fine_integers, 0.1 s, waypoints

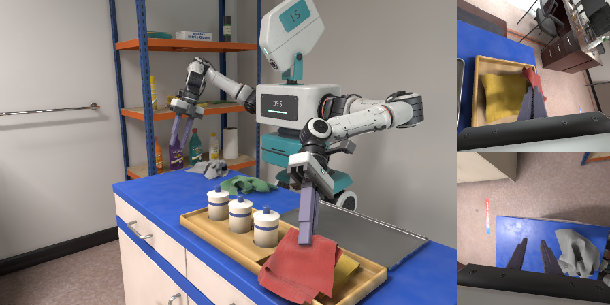R 491 -209 126, 34 -2 -94, -94 6 -34, 35. L 641 560 82, 60 43 -67, 74 1 67, 3. Base. Camera 1114 934 404, -59 -77 -24, -79 61 -1
49068,-20941,12568,-19690,20992,-3733,3506,64065,56048,8230,17298,20748,11579,260,0,0,0

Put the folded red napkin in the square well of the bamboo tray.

49146,-20925,12613,-19580,20921,-3820,3506,60469,56302,6730,17473,20912,11462,0,56,1,-1
